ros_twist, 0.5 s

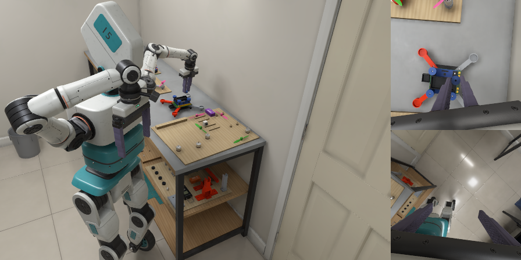R 318 -194 403, 0 0 -100, 0 -100 0, 128. L -22 799 113, -16 6 -99, 34 94 0, 24. Base. Camera 881 -875 1020, -37 75 -54, 89 46 3

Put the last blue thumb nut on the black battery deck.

right_twist: {linear: {x: 0.000, y: 0.000, z: 0.000}, angular: {x: 0.00, y: 0.00, z: 0.00}}
right_gripper: {position: 0.128}
left_twist: {linear: {x: -0.016, y: 0.004, z: -0.002}, angular: {x: 0.00, y: 0.01, z: 0.02}}
left_gripper: {position: 0.000}
cmd_vel: {linear: {x: 0.000, y: 0.000}, angular: {z: 0.000}}
